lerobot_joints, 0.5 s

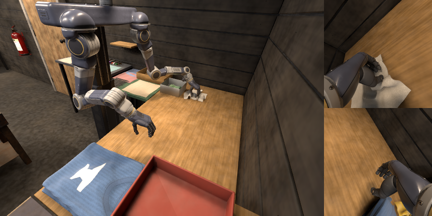R joints -19 -11 32 119 32 -82 -43, 362 -194 953, 0 0 -100, 82 58 0, 45, tips 15 16 124, 21 77 125, 4 77 125, -13 77 122, -27 80 110. L joints 66 27 -13 56 42 -62 -67, 422 551 830, 5 0 -100, -100 -1 -5, 16, tips 15 -32 124, 21 -63 125, 4 -62 125, -13 -63 122, -28 -65 110. Torso joints 711. Base. Camera 674 -651 1469, -36 75 -55, 89 46 5
{"right_j1.pos": -18.8, "right_j2.pos": -11.4, "right_j3.pos": 31.7, "right_j4.pos": 119.4, "right_j5.pos": 31.9, "right_j6.pos": -82.4, "right_j7.pos": -42.8, "right_grip.pos": 47, "right_thumb_x.pos": 15.1, "right_thumb_y.pos": 16.4, "right_thumb_z.pos": 124.3, "right_index_x.pos": 21.2, "right_index_y.pos": 76.6, "right_index_z.pos": 125.3, "right_middle_x.pos": 3.7, "right_middle_y.pos": 77.2, "right_middle_z.pos": 125.2, "right_ring_x.pos": -12.7, "right_ring_y.pos": 77.5, "right_ring_z.pos": 122.0, "right_little_x.pos": -27.2, "right_little_y.pos": 79.6, "right_little_z.pos": 109.5, "left_j1.pos": 65.9, "left_j2.pos": 26.8, "left_j3.pos": -13.2, "left_j4.pos": 55.7, "left_j5.pos": 42.2, "left_j6.pos": -61.5, "left_j7.pos": -66.6, "left_grip.pos": 16, "left_thumb_x.pos": 15.3, "left_thumb_y.pos": -31.7, "left_thumb_z.pos": 123.9, "left_index_x.pos": 20.5, "left_index_y.pos": -62.7, "left_index_z.pos": 125.3, "left_middle_x.pos": 3.8, "left_middle_y.pos": -62.2, "left_middle_z.pos": 125.2, "left_ring_x.pos": -12.5, "left_ring_y.pos": -62.6, "left_ring_z.pos": 121.5, "left_little_x.pos": -27.6, "left_little_y.pos": -64.6, "left_little_z.pos": 109.5, "t1.pos": 711.1, "forward.pos": 0.0, "left.pos": 0.0, "turn_left.pos": 0.0}

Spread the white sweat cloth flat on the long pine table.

{"right_j1.pos": -18.8, "right_j2.pos": -11.4, "right_j3.pos": 31.7, "right_j4.pos": 119.4, "right_j5.pos": 31.9, "right_j6.pos": -82.4, "right_j7.pos": -42.7, "right_grip.pos": 48, "right_thumb_x.pos": 15.2, "right_thumb_y.pos": 16.2, "right_thumb_z.pos": 124.3, "right_index_x.pos": 21.2, "right_index_y.pos": 76.1, "right_index_z.pos": 125.3, "right_middle_x.pos": 3.8, "right_middle_y.pos": 76.5, "right_middle_z.pos": 125.1, "right_ring_x.pos": -12.7, "right_ring_y.pos": 76.8, "right_ring_z.pos": 122.0, "right_little_x.pos": -27.1, "right_little_y.pos": 79.8, "right_little_z.pos": 109.5, "left_j1.pos": 65.5, "left_j2.pos": 27.2, "left_j3.pos": -12.9, "left_j4.pos": 52.4, "left_j5.pos": 43.3, "left_j6.pos": -59.3, "left_j7.pos": -68.9, "left_grip.pos": 6, "left_thumb_x.pos": 15.3, "left_thumb_y.pos": -38.6, "left_thumb_z.pos": 121.9, "left_index_x.pos": 20.9, "left_index_y.pos": -58.6, "left_index_z.pos": 124.3, "left_middle_x.pos": 4.6, "left_middle_y.pos": -60.0, "left_middle_z.pos": 124.1, "left_ring_x.pos": -12.5, "left_ring_y.pos": -57.6, "left_ring_z.pos": 121.5, "left_little_x.pos": -27.6, "left_little_y.pos": -59.6, "left_little_z.pos": 109.5, "t1.pos": 711.0, "forward.pos": 0.0, "left.pos": -0.1, "turn_left.pos": 0.0}
